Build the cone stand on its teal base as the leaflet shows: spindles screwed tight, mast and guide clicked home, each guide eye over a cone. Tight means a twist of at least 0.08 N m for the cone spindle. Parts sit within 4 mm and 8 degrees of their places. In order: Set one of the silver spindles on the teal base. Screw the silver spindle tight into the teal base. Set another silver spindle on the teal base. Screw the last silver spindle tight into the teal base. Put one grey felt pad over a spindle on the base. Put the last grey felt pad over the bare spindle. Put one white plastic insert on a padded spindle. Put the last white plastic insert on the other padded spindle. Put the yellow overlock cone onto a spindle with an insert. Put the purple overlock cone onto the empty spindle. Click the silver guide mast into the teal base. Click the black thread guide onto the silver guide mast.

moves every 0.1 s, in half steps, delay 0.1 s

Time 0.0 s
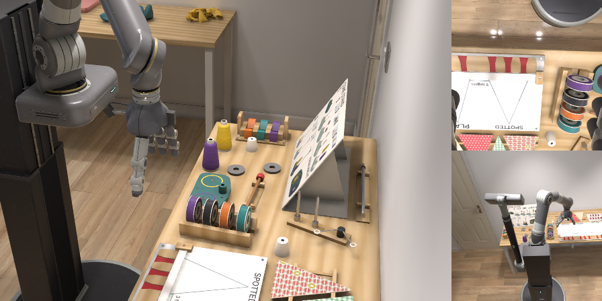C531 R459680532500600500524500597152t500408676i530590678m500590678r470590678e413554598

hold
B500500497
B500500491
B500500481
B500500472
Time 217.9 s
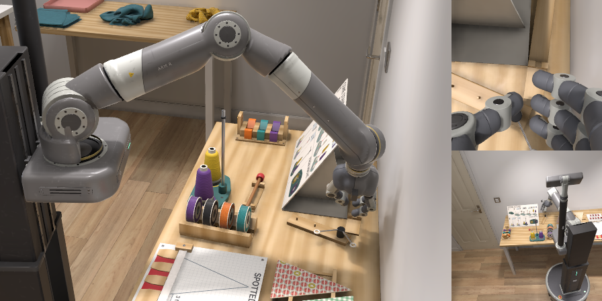C531 R592729560510594533597498477008t500484675i530515678m500515678r470515678e503612559

R513558518461502506500
R508556511463500506500
R505550507467498507500
R504538503475498506500
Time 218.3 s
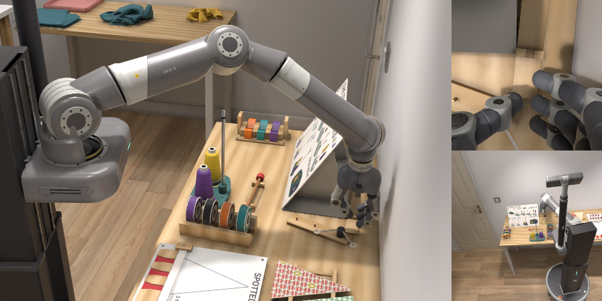C531 R594739562506599509597496477008t500484675i530515678m500515678r470515678e503627571

R502524500485498504500
R498510500494498501500
hold
hold
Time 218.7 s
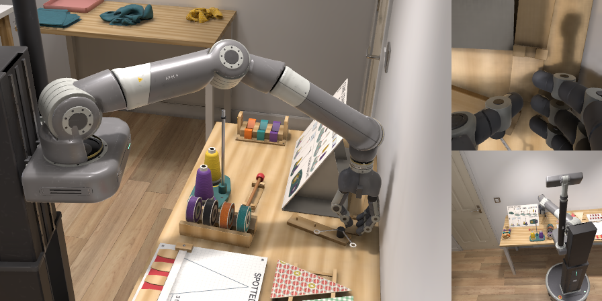C531 R594743562503600499598497479008t500484675i530515678m500515678r470515678e503632573

R500500500
R502504502
R500510510
R501512516e499518508
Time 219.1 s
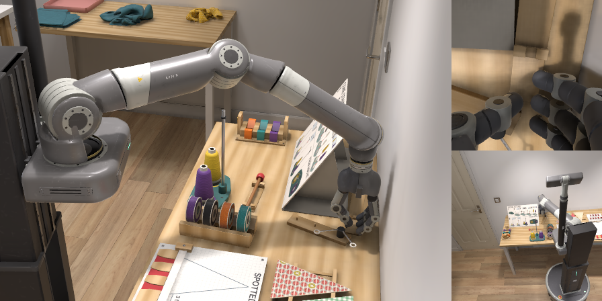C531 R594744563503600499598497479008t500484675i530515678m500515678r470515678e503633573

R506508523
R508502528
R507500530500502500500
R507500530
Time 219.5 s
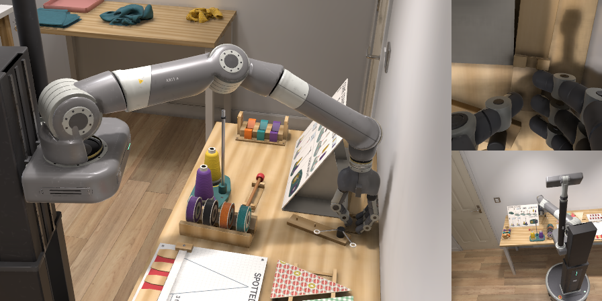C531 R596745568503600499598497478008t500484675i530515678m500515678r470515678e503637574

R509500530
R509500530
R509500530
R509500532
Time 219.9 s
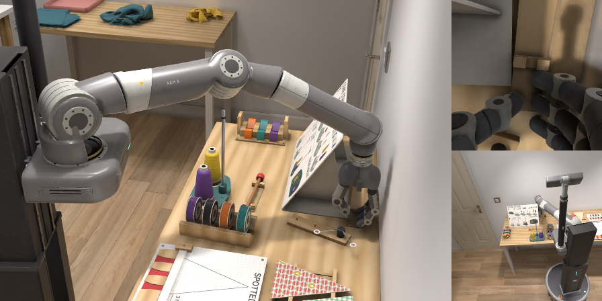C531 R598745574503600499597497478008t500484675i530515678m500515678r470515678e504641574

R507500530
R505500521
R503500509
R502500502
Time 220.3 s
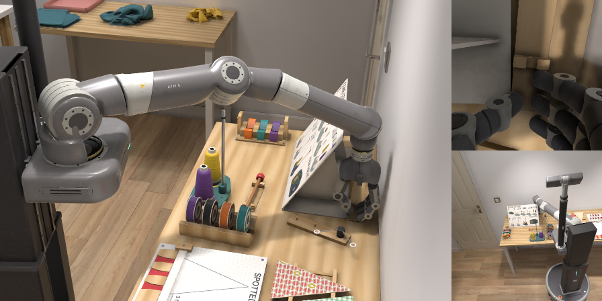C531 R599745580503600499597497478008t500484675i530515678m500515678r470515678e504644574

hold
hold
hold
R496492487502500500500
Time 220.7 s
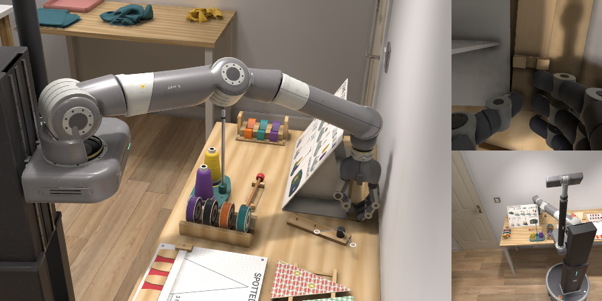C531 R599745580503600499597497478008t500484675i530515678m500515678r470515678e504644573

R492482472504500501500
R485468465509502506500
R480460462513502508500
R480458458515502508500
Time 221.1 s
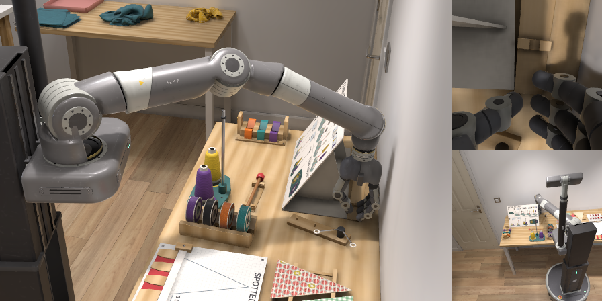C531 R596738572500600507597502477008t500484675i530515678m500515678r470515678e504634572

R477460456515500508500t500495500i500505500m500505500r500504500e501454478
R473462443513494506500t500486500i500513500m500513500r500513500
R467464430510486502500i500513500m500513500r500513500
R460468421505468497500
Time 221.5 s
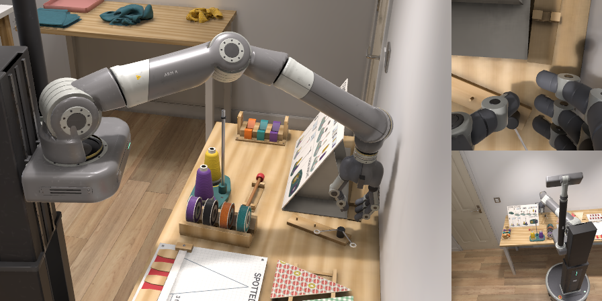C531 R590731561496599515598506482027t500474676i530524678m500524678r470524678e504622566

R458474420499450494500
R463484441495438491500
R473492463492432489500
R484496487492428487500e486468502
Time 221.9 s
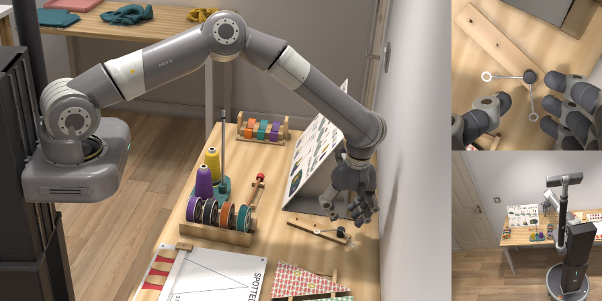C531 R582727548498599512596499527035t500470676i530528678m500528678r470528678e501608562

R491496503492428487500
R498496514494434487500
R505494521498440488500
R509494522500452490500
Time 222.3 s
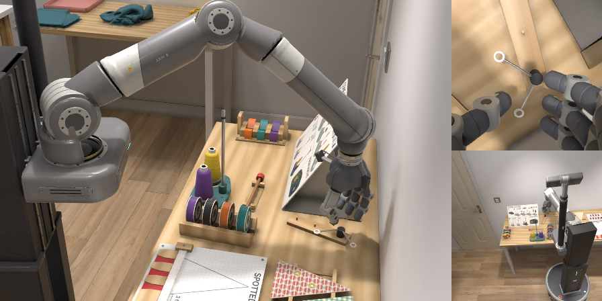C531 R582726550504600509570491571036t500470676i530528678m500528678r470529678e499602561

R509496520499464494500
R508498513499476496500
R505498509500486498500
R501498504500492498500
